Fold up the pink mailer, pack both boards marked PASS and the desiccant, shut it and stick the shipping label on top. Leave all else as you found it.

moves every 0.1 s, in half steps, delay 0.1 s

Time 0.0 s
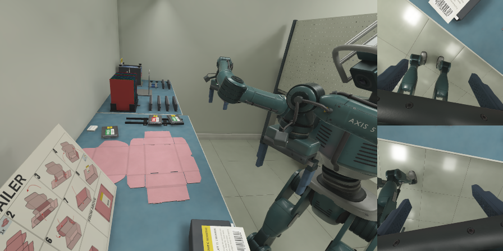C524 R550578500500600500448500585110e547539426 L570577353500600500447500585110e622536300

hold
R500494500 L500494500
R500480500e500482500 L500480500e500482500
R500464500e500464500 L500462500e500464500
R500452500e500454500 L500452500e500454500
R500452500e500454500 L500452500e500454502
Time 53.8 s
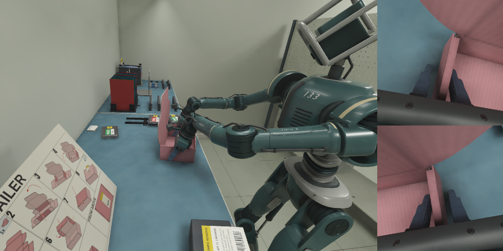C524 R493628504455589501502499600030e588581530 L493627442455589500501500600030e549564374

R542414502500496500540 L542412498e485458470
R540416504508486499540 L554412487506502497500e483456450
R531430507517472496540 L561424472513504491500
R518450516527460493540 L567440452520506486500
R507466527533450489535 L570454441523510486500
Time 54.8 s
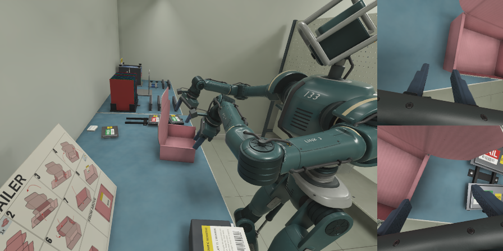C524 R502603518464593512442467575110e590566538 L520598426463590525509476597040e547556338

R478506582532448481500
R475508584532448481500
R473510586532446481500
R476514582528444479500
R478516578526444477500
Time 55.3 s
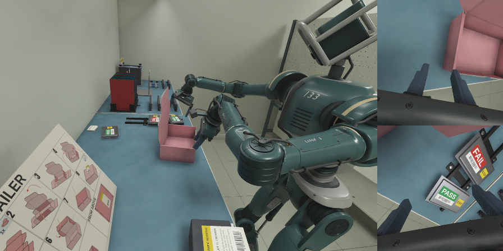C524 R496604540473593524410467528110e585563537 L520598426464590525508476597040e547556338

R479522570523444474500
R482528558519444470500
R488536541513446467500
R493538525509450469500
R497526512506466479500
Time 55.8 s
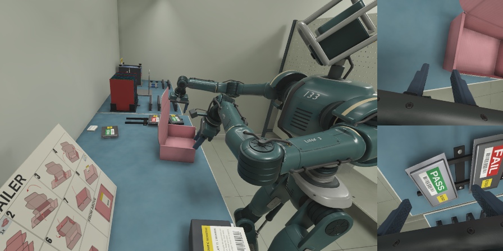C524 R492610555485594529402490481110e575562531 L519598426464590525508476597040e547556338

R498510502
hold
hold
R505536507498502500500
R509570513498504500500
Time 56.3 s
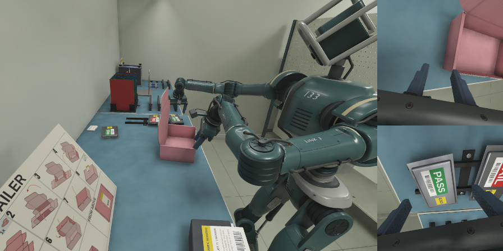C524 R492614556490595529406500467110e571562527 L520598426464590525509476597040e547556338

R509574509
R504552502
R500524500 L500500498
R500508500
hold
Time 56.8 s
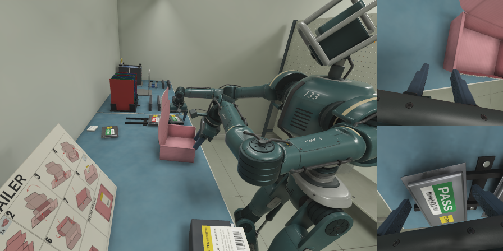C524 R493628558490595529405500468110e571567525 L519598426464590525508476597040e547556338

R500500500
R500498500500502500473
hold
hold
hold
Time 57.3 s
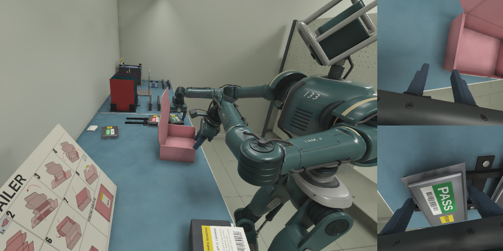C524 R493628558491595529405500469092e571567525 L519598426464590525508476597040e547556338

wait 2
R500496500
R500474498500498500500
R503448494502496502500
R511426475504490502500e534472538
R523418452506484503500
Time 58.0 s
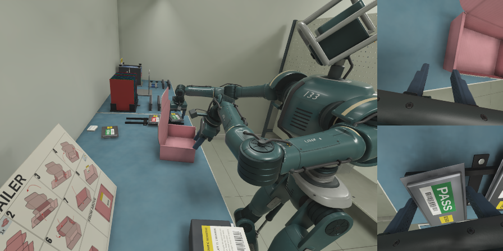C524 R493622557490595529405500467087e573565527 L519598426464590525508476597040e547556338

R535426429504484502500
R541440414498488502500
R542458404492492501500
R536470397490496503500
R531478393486500503500
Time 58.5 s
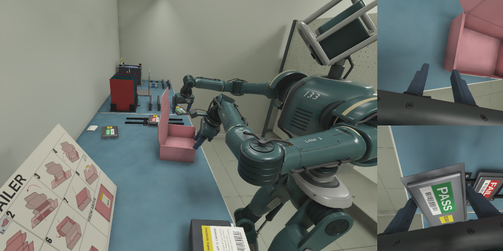C524 R501606541484594530410498457087e584560537 L520598426464590525509476597040e547556338

R523484388484502502500
R516488385484506502500
R508492382484508502500
R501494386484510502500
R496498383484514502500e453514463
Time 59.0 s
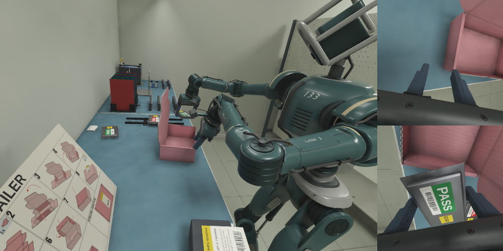C524 R507601512480596518409489460087e582563535 L519598426464590525508476597040e547556338

R489502386488518501500
R487508388492522497500
R484516396499528492500
R483528406509536487500e428508412
R489536435524540482500e430484413
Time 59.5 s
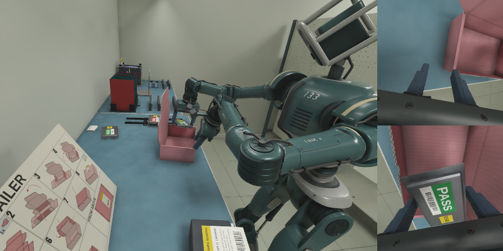C524 R504603479484598511403487479087e567568521 L520598426464590525508476597040e547556338

R496536463532540481500e440468422
R499522488523526488500e465474452
hold
hold
hold
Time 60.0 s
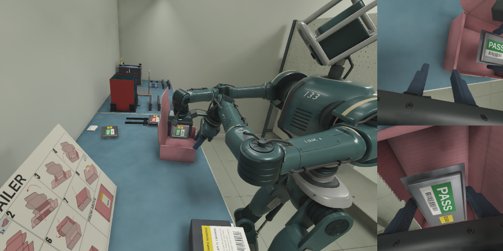C524 R502609470501595531400499505087e555563505 L519598426464590525508476597040e547556338

R500536500e500498502
R500572500e500508498
R502584500500502498500
R502576500
R500558500
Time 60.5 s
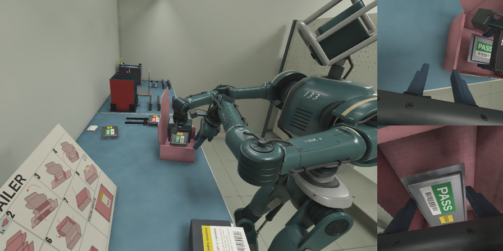C524 R502619470501595531400500505087e555565504 L519598426464590525508476597040e547556338

R500538500
R500518498
hold
hold
hold
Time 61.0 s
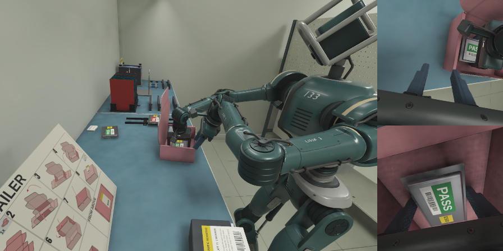C524 R502630470501595531400499506087e556569503 L520598426464590525509476597040e547556338

R500500500500500500500
hold
hold
hold
R500500500500500500514
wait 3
R500490500
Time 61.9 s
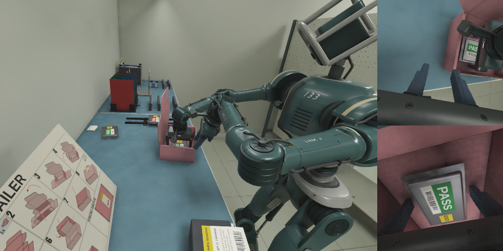C524 R502630470501595531400499506101e556569503 L520598426464590525508476597040e547556338

R500462500
R500434500496498500500
R500414502488496501500
R505414513478496502500
R514432540463500504500
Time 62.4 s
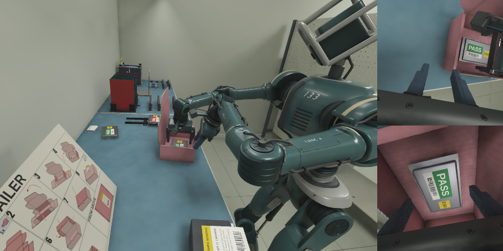C524 R502618470500596527400499504101e556565506 L519598426464590525508476597040e547556338

R523456567455506506500
R529478587462512502500
R530492598472516499500
R530500600482518496500e572486566
R534504604486520495500e571482557
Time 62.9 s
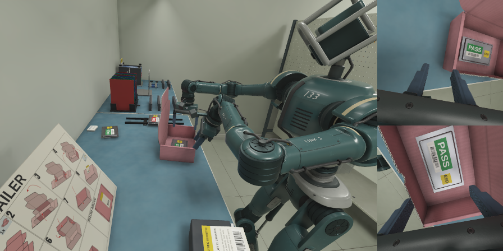C524 R508607487497600496401498511101e573562529 L520598426464590525509476597040e547556338

R536506604490522495500e569482549
R538504604492522495500
R540500603494520495500
R540494603496518498500
R540490601496516500500
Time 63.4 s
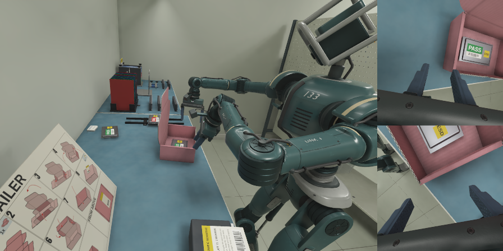C524 R519608515499599487405503530101e591557541 L519598426464590525509476597040e547556338

R542486601496516502500
R542482601498514504500
R543478597497512506500
R547476597499510508500
R550480598503512508500
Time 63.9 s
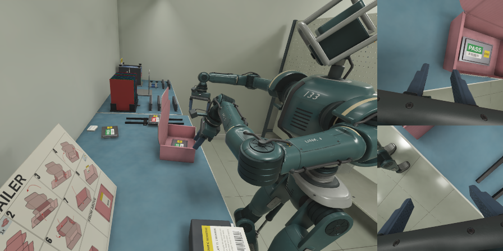C524 R530604541495599484409502542101e608549547 L519598426464590525508476597040e547556338

R555486596505514509500
R548490581505512507500
R526496543
R507500513502502500500
hold
